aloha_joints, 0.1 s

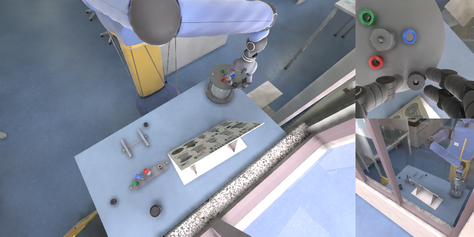R joints 106 1 -108 96 -70 14 143, 674 203 196, 0 1 -100, 74 67 0, 29, tips 0 -27 177, 15 25 178, -15 25 178. Torso joints 789. Base. Camera 962 -373 922, -35 24 -90, 55 83 0
[1.858, 0.015, -1.882, 1.683, -1.228, 0.251, 2.504, 0.19, 0.000, -0.027, 0.177, 0.015, 0.025, 0.178, -0.015, 0.025, 0.178, 0.789, 0.000, 0.000, 0.000]

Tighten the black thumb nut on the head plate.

[1.900, 0.002, -1.937, 1.688, -1.165, 0.288, 2.086, 0.19, 0.000, -0.027, 0.177, 0.015, 0.025, 0.178, -0.015, 0.026, 0.178, 0.789, 0.000, 0.000, 0.000]
